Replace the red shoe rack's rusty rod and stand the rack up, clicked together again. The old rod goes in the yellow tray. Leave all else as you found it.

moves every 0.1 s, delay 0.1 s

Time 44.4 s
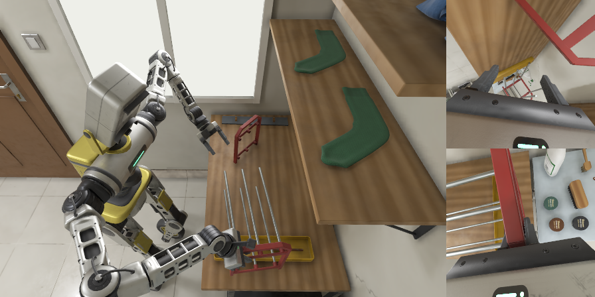C549 R521728321554584506512499401016e430667282 L497748458560554440571430507088e427666522

L488499529500502484500e493492498
L492500531500503483500e497500500
L499503531501503482500e504509502
L510508530501504482500e511518505
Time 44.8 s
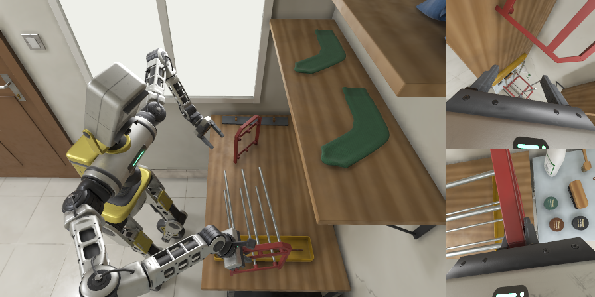C549 R521728321554584506512499401016e430667282 L493748470568539438553415504088e425663521

L519512529500503482500
L528516528500503483500
L534519527501503483500
L538520526501502483500
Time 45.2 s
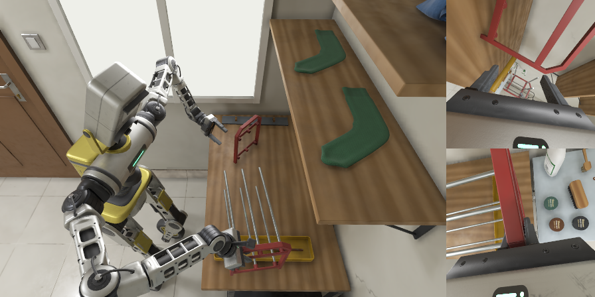C549 R521728321554584506512499401016e430667282 L502754483573521435529404502088e433673523

L540520526501502484500
L539521525501502485500
L537520523500502485500
L524513514500501490500
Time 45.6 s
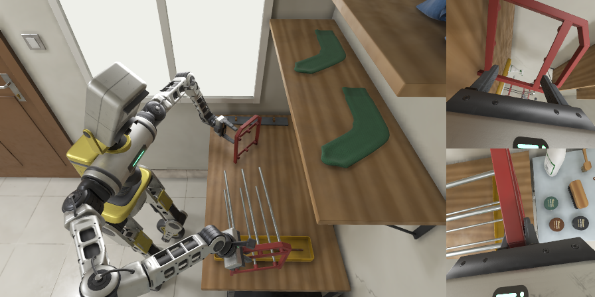C549 R521728321554584506512499401016e430667282 L519762493573504431506400500088e453690519

hold
hold
hold
hold
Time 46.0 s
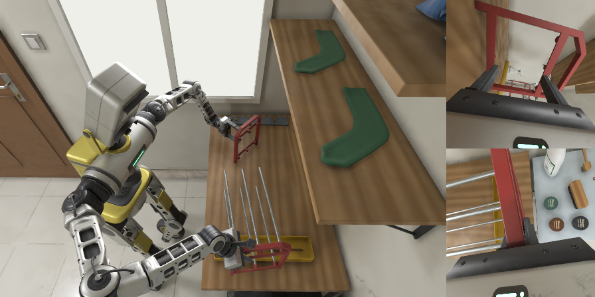C549 R521728321554584506512499401016e430667282 L523764496572500431499400500088e460699514

hold
hold
L514500489
L528500477500499501500
L533500471
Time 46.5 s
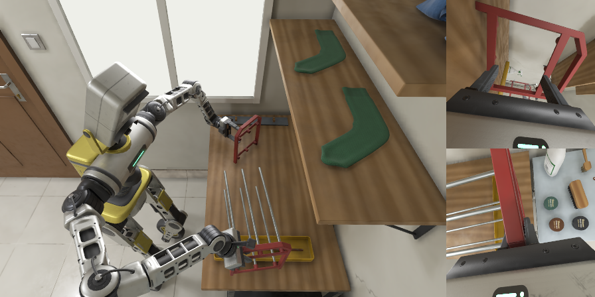C549 R521728321554584506512499401016e430667282 L525764494573500431500400500088e461699514

L529500474
L521500480
L513500488500500500516
L506500495
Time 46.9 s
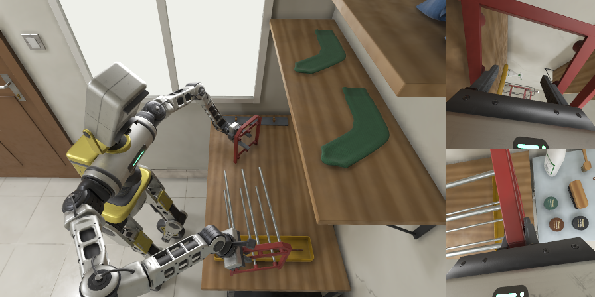C549 R521728321554584506512499401016e430667282 L537765483573500432501400500088e465700511

hold
hold
hold
hold
L499486499500500500509
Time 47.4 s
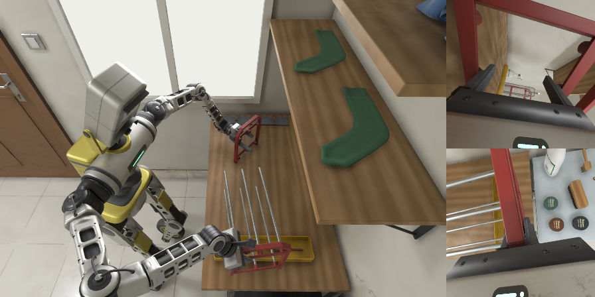C549 R521728321554584506512499401016e430667282 L539765482573500432501400500101e466701511

L498473494500502500500
L493472477500507499500
L488480460500512500500
L485486450500515500500
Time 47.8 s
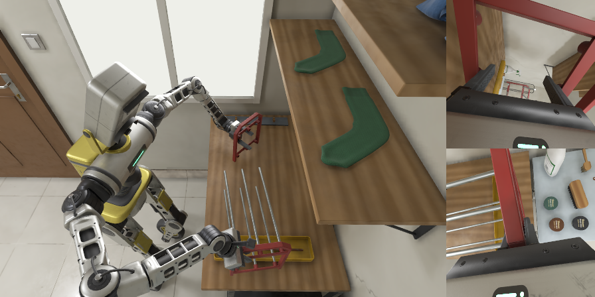C549 R521728321554584506512499401016e430667282 L537756475568500427500400500101e462694514

L484489447500517500500
L483490446500517500500
L484490446500517500500
L483491447500517500500
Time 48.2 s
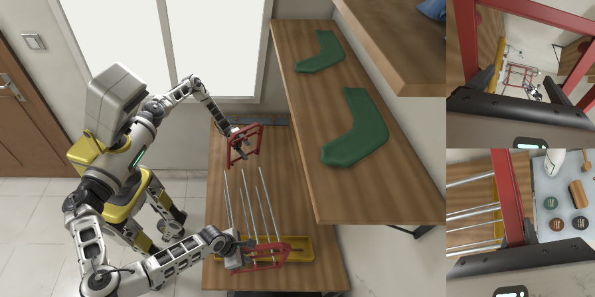C549 R521728321554584506512499401016e430667282 L530751453549501413501400499101e462692515

L483490447499517500500
L483490448499517500500
L484490449500516500504
L486492451500514500500
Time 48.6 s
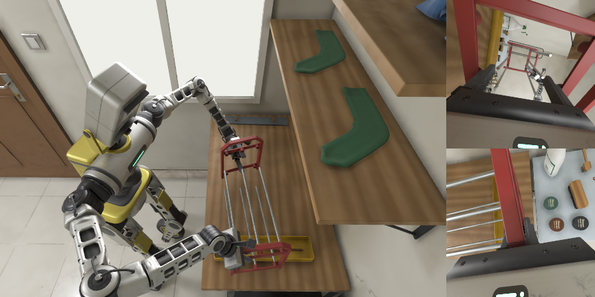C549 R521728321554584506512499401016e430667282 L522747430526500403500400500101e467694512

L489493454500512500500e522502483
L496496459500507500500
L501498466
L501500481
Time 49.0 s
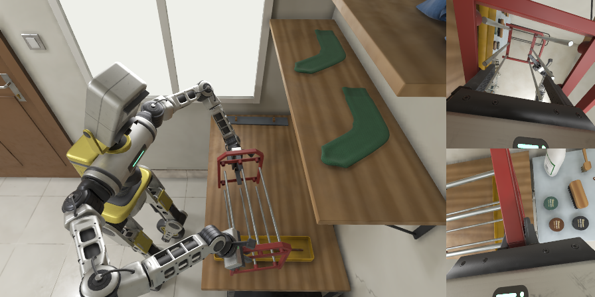C549 R521728321554584506512499401016e430667282 L519744411512500401500400500101e475695505

L501500494
hold
L500500501
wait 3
L501500498500500500509
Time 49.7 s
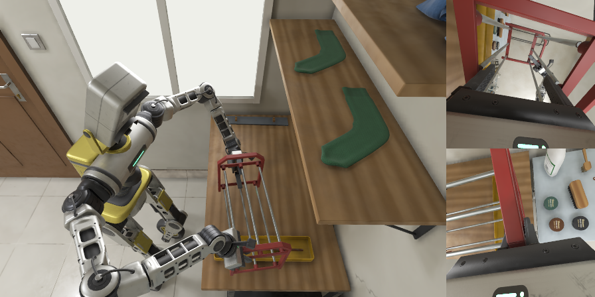C549 R521728321554584506512499401016e430667282 L519744408513500401500400500101e477696503

L502500495
L502500492501500500500
L502500490
L502499487
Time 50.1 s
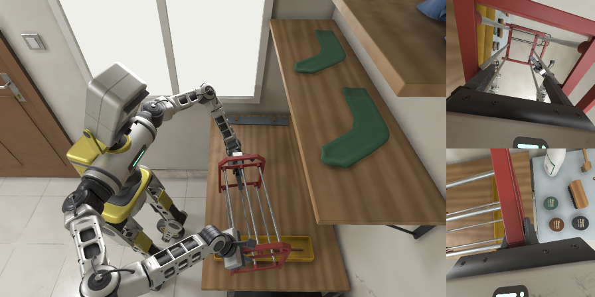C549 R521728321554584506512499401016e430667282 L520745406513501401500400499101e478696502

L501500487
L500500492
hold
hold
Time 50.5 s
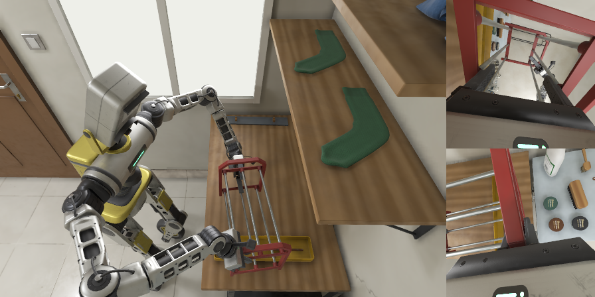C549 R521728320554584506512499401016e430667282 L521745402512501401500400499101e480697500

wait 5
R499499507504499500500 L501499496
R499499511506497500500 L501499493
R498499516509495500500 L501499490
R497499521511493501500 L501499487
R496498526514492501500 L501498484
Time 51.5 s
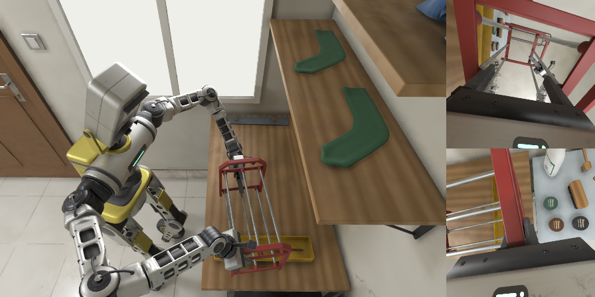C549 R521728320554584506512500401016e430668282 L521745401512500401500400500101e480698499

R496498530516490501500 L501498482
L500498482
R496499529514491501500 L500498484501500500500
R496500523510494501500 L499498489
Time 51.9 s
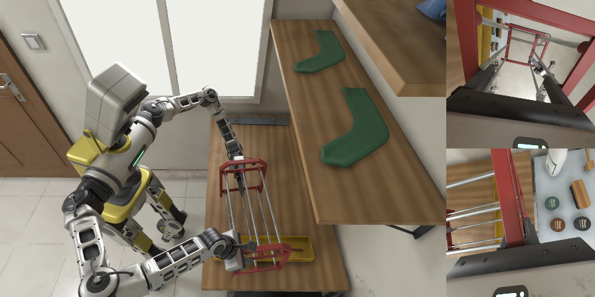C549 R521728320554584508513502401018e429668282 L521745401512500401500400500101e481698498

R497501514506497500500 L498497495501500500504
R498501506502499500500 L497498500
R500500499501500500500 L497498504
R500500497500500500500 L498499504
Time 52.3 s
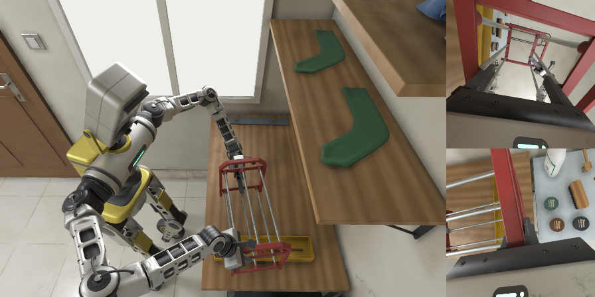C549 R521728321554584506512500401017e430668282 L521745402513500401500400500101e480698499

R500500496501500500500
L500500503500501500500
L500500503
hold
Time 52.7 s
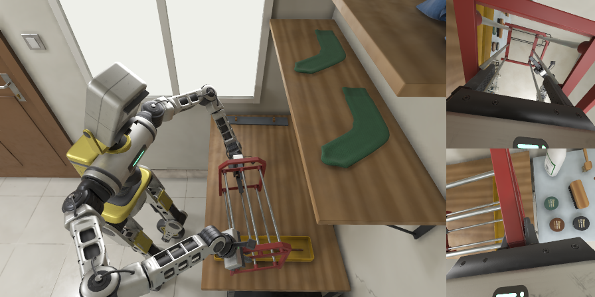C549 R521728321554584506512500401016e430668282 L521744402513501401500400499101e479697500

hold
R500499499 L500500501
R500499500 L500500500500501500490
L500500500500501500490
R500498501 L500500500500500500490
L500500500499500500495
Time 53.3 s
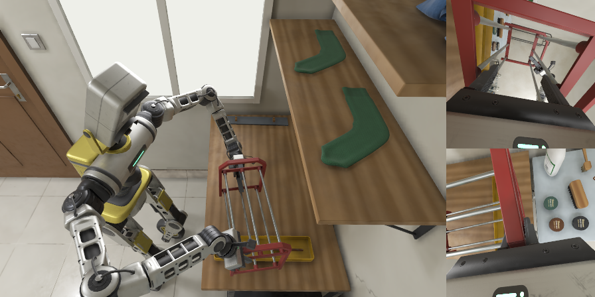C549 R521728321554584505512499401016e430668282 L521744402512501401501400499091e480697500

hold
hold
L499500503
L496500521
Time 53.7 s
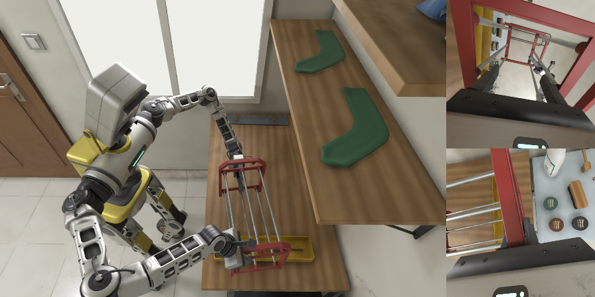C549 R521728321554584505512499401016e430668282 L521744402512500401501400500086e480697500

R499499501 L492500539
L483499544
R501498504502501499500 L472499537
R512493518502503499500 L461500526
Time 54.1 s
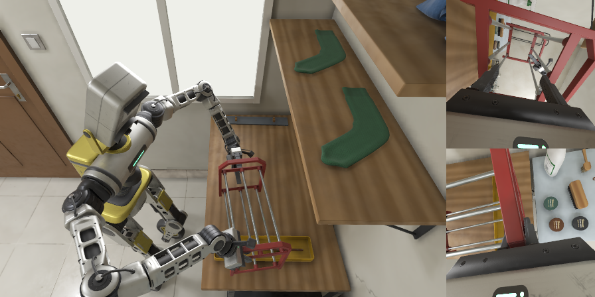C549 R521728321554584505512499401016e430668282 L517744415512501401501400500086e473695507

R523487536502504500500 L458500518
R529485546502504500500e537488535 L472501510
R528488547502503500500
R527495546503503499500 L499500499
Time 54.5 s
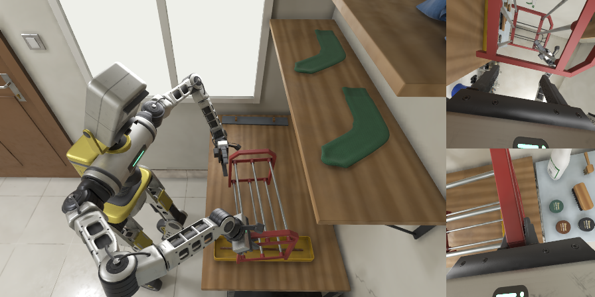C549 R529724333554584502506498400016e441664292 L502744424513500401501400500086e462691515

R526503548503502499500
R524511548502501499500
R522517548502501500500
R520522546
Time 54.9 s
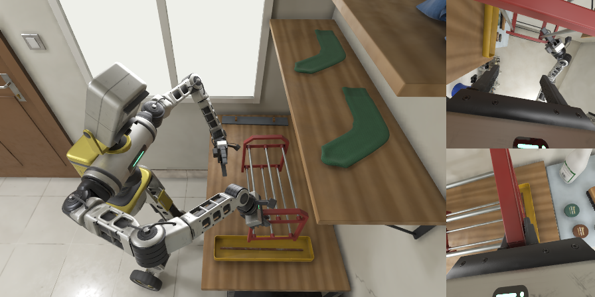C549 R541725353554584499501499400016e455665310 L502744423512500401501400500086e462691515

R519525545502500499500
R518527544502500499500
R517527541
R512528528
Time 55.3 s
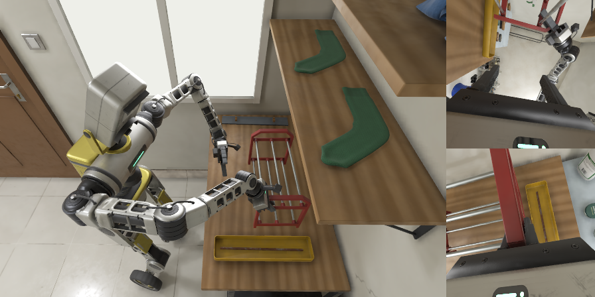C549 R549735372554584498499499400016e464674330 L502744423512500401501400500086e462691515

R506528513
R502522503
R501515501500500500539
R500507500
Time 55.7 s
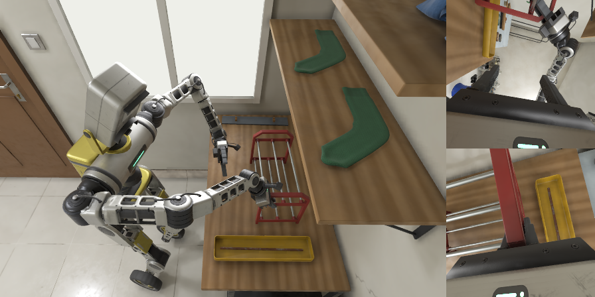C549 R553747380554584499500499400016e466683340 L502744423512500401501400500086e462691515

hold
hold
hold
hold
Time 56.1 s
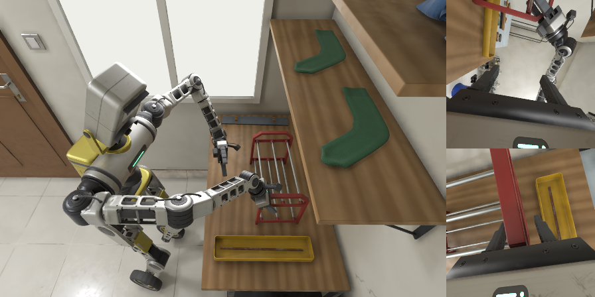C549 R553748380554584498499499400055e466684341 L502744423512500401501400500086e462691515

R489483500
R478465500
R472456500
R471457501
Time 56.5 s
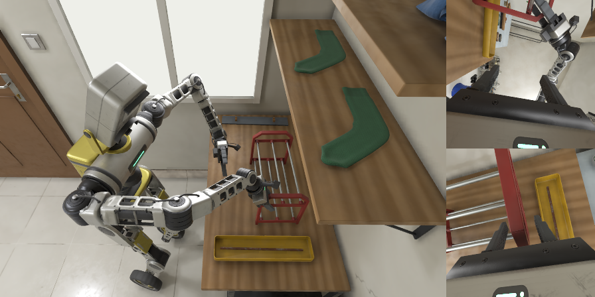C549 R548741380554584499499499400055e465677336 L502744423512500401501400500086e462692515

R472457501
R474460500
R483475500
R494491500
